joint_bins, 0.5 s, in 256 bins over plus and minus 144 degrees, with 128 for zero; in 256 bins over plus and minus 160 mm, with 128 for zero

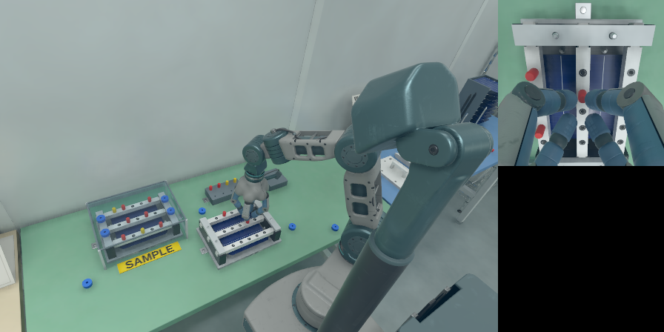R joints 73 -100 14 110 -2 56 -105, 423 10 113, -1 1 -100, -69 72 2, 20, tips 0 -19 157, 19 0 157, 0 20 158, -19 0 158. Torso joints 550. Base. Camera -150 453 921, 62 -45 -64, -52 -85 10

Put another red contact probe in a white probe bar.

121 144 137 113 128 134 118 31 128 128 128 128 128 128 128 128 128 128 128 128 128 128 128 128
